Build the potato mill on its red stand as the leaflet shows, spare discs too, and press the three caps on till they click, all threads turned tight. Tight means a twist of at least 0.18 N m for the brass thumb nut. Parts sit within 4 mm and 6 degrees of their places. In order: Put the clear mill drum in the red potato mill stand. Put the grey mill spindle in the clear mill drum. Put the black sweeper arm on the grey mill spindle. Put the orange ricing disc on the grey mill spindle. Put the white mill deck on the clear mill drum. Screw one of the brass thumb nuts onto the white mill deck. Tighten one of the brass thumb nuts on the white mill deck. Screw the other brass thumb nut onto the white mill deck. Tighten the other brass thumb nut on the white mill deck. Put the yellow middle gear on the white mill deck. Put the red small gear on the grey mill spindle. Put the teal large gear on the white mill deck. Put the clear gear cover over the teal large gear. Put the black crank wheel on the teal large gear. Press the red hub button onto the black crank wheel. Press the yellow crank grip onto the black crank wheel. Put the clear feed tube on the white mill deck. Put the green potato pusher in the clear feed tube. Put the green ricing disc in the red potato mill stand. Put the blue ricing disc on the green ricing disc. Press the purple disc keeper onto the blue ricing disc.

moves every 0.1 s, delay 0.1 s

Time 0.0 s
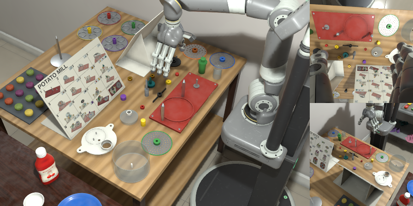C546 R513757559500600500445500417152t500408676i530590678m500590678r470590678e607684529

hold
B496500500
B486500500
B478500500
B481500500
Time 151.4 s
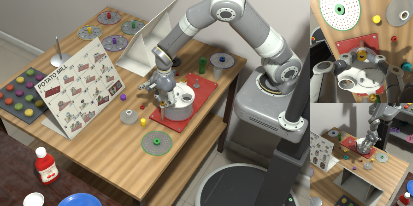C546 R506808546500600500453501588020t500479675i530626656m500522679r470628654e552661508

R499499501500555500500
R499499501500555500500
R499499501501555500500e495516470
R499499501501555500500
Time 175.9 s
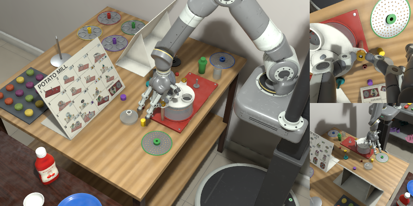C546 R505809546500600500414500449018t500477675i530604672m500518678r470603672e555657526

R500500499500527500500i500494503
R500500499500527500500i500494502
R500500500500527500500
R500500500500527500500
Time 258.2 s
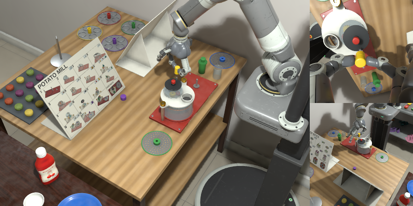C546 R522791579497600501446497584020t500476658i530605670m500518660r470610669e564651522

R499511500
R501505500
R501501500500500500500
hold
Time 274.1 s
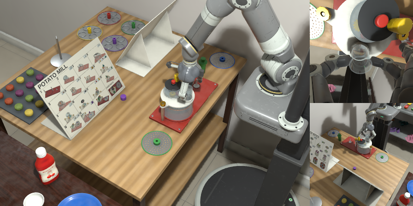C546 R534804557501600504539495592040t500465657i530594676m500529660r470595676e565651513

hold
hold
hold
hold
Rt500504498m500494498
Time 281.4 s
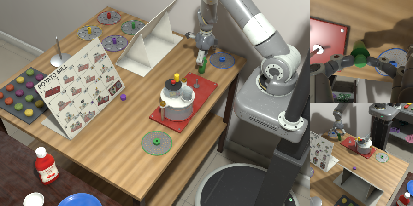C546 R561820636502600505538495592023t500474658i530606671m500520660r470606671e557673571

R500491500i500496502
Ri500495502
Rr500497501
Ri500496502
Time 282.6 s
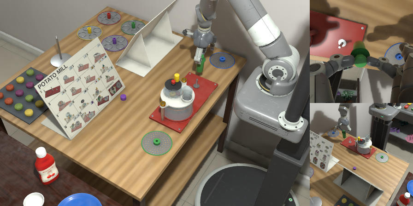C546 R554803616502600506539494592023t500474658i530595676m500520660r470594676e560658550

R486475457
R486475457
R486475458
R486475459
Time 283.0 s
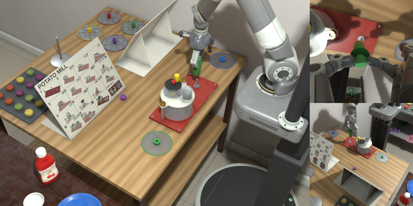C546 R547792597502600506539494592023t500474658i530595676m500520660r470594676e568649531

R487476459e532483474
R487476459e539483484
R487475459500500499500e541484490
R486475458e539487494
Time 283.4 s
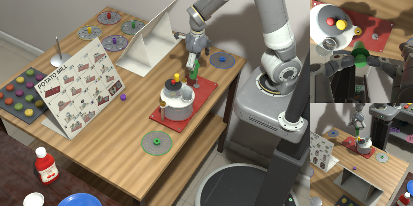C546 R541781579502600506539493592023t500474658i530595676m500520660r470594676e585641523

R485474457
R486477459
R488482463
R490492472
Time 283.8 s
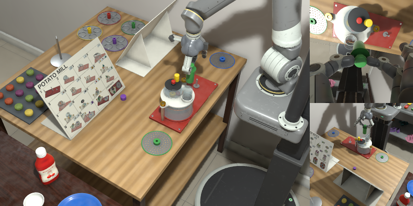C546 R535771561503600506539493592023t500474658i530595676m500520660r470594676e600638523

R494506486
R498515496
R500514500
R500508501
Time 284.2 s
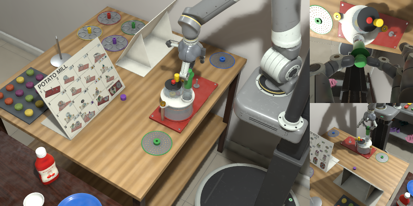C546 R533776557503600506539493592023t500474658i530595676m500520660r470594676e595639520

R501503500500500500500
Rt500505499m500492496
hold
hold
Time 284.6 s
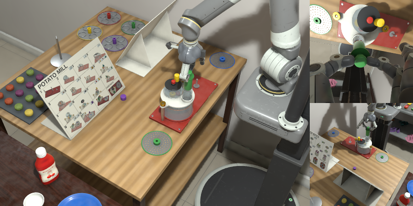C546 R533777557504600506539493592022t500474658i530595676m500520660r470594676e594639520

R500502501
R500505501
R501507500
R501506500
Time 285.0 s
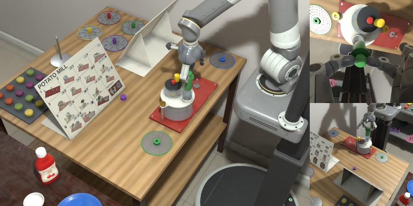C546 R533778557504600506539493592022t500474658i530595676m500520659r470594676e592639519

hold
hold
R500500500
hold
R500501500
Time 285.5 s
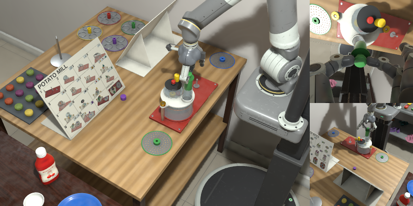C546 R534779557503600506539493592022t500474658i530595676m500520659r470594676e591640518

R500508500
R500515500
R500518500
R500518500
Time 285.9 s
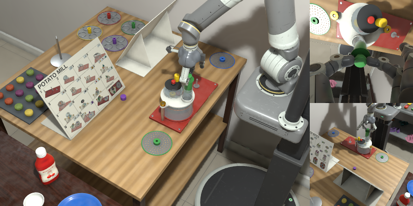C546 R534784557504600506539493592022t500474658i530595676m500520659r470594676e585641517

R500518500
R500518501
R500517501
R500516500
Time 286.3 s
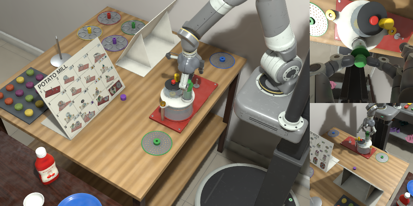C546 R533792557504600506539493592022t500474658i530595676m500520660r470594676e576645516

R501510500
hold
hold
Rt500502499m500496499
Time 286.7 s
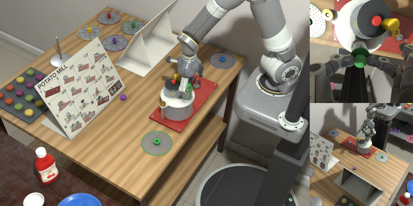C546 R534795557503600506539493592022t500474658i530595676m500520659r470594676e574646516

Rt500500499m500499500
Rt500498500m500501500
Rt500497500m500503500
Rt500496501m500504500
Rt500492502i500508496m500509500r500509496
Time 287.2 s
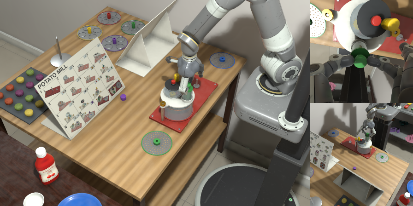C546 R534796557503600506539493592028t500471658i530595676m500523660r470594676e574646516

Rt500494500i500517491r500516492
Rt500498499i500520488r500521488
Rt500500499i500519487r500519488
Ri500512490r500514490
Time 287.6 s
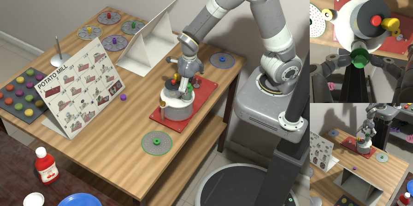C546 R534796557503600506539493592040t500467657i530615665m500530660r470616664e574646516

Ri500509493r500508493
Rr500504496
R500496500i500503497r500503497
R500490500
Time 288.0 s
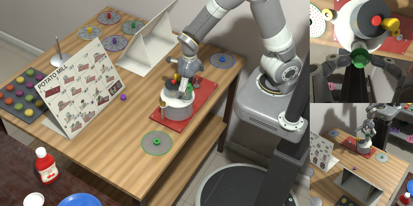C546 R534795557504600506539493592040t500467658i530624658m500530660r470620661e575645516

R500486500i500502498
R500486500
R500491500r500504496
R500496500r500504496
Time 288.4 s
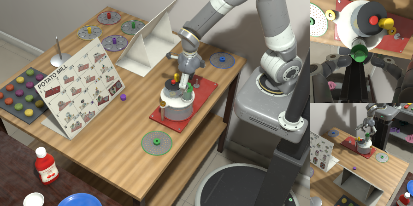C546 R534790557503600506539493592040t500467658i530622659m500530660r470622660e580643516

hold
R500500500499500500500
hold
hold
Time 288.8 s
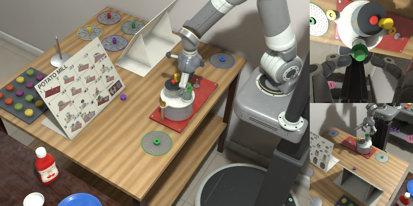C546 R534789557503600505539494592040t500467658i530623659m500530660r470622660e580643516

R495491494500497500500
R489485486500493500500
R481495475500487500500e500501489
R473509466500480500500
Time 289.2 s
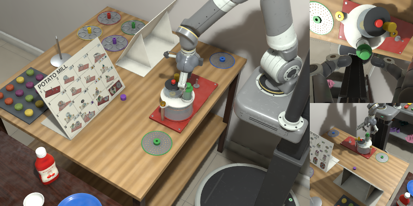C546 R529786551502600505528494596040t500467658i530623659m500530660r470622660e583642514

R468516462500477500500
R468516461499476501500
R470515462499476501500
R470515462499477501500
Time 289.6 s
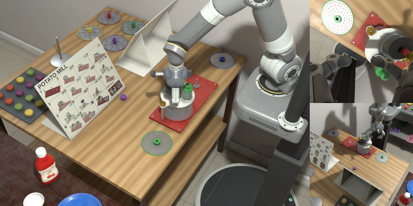C546 R514793534501600506492494599040t500467658i530623659m500530660r470622660e572648508

R469517462499477501500
R471519465499478501500
R477523471499482501500
R482527478499487501500
